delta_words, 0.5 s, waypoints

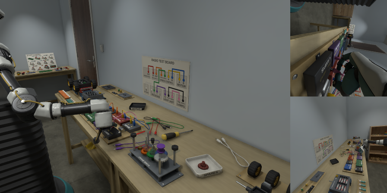R -190 473 986, 49 54 68, -79 -7 61, 0, tips 19 35 106, 23 56 108, 7 46 63, -10 43 56, -22 42 51. Base. Camera 533, -1 31 95, 100 3 0

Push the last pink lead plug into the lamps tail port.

R right 1 down 2 away 1 tipaway 0 open 1t503514493i499487492m500500499r500500500l501500500 B500500500
